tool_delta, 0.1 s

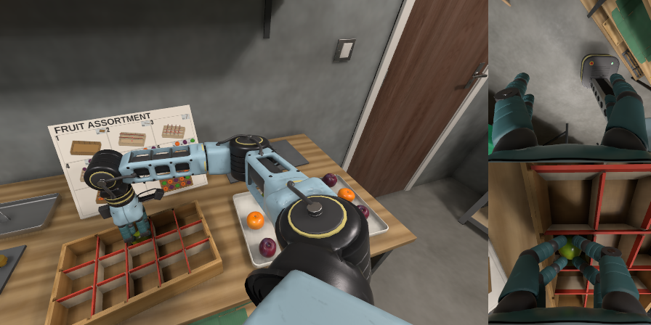R -287 499 333, 0 100 0, 44 0 -90, 6, tips 19 -11 131, 19 11 131, -19 12 132, -19 -11 131. L -416 260 -302, 0 100 0, 46 0 89, 112, tips 19 66 131, 19 -66 131, -19 -66 131, -19 66 131. Base. Head -62 38. Camera 557, 0 61 79, 100 0 0

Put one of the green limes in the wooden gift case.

R500500495500500500513t500491500i500509500m500509499r500491500 L500500500 B500500500 E501500
